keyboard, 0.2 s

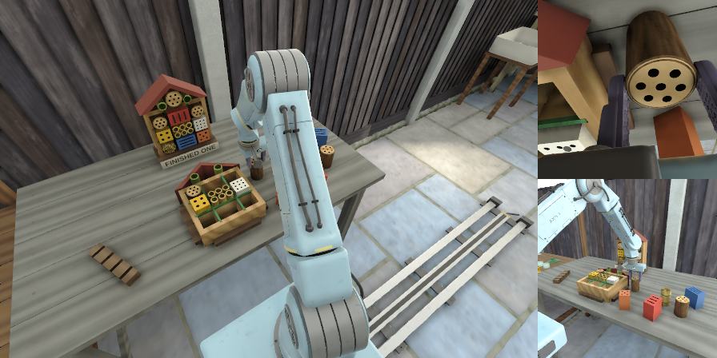R -65 635 650, 0 100 1, 84 0 54, 46. Base. Camera 716, 0 74 67, 100 0 0

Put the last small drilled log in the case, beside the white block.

> r20 x10
